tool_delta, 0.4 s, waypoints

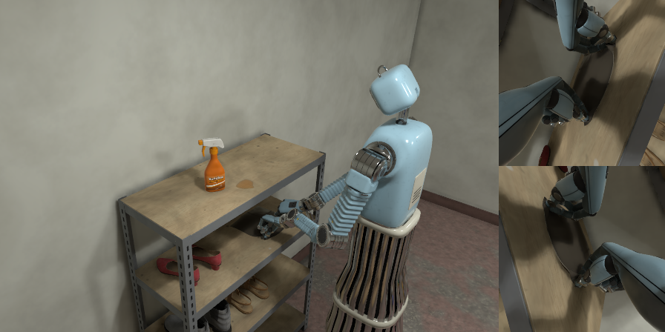R 186 1180 1695, 12 91 41, -96 0 28, 0, tips 17 78 126, 19 93 125, 6 66 81, -10 64 58, -22 63 51. L 82 1181 1560, -37 91 -21, 49 0 -87, 0, tips 16 -78 126, 19 -88 126, 7 -72 79, -9 -62 66, -20 -61 57. Camera 2027, 0 46 89, 100 -1 0

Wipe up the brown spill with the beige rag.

R498498496t501515493i502485495m501500497r500500500l500500500 L498503494500500500501t502484494i502514495m500500495r500500494l500500495
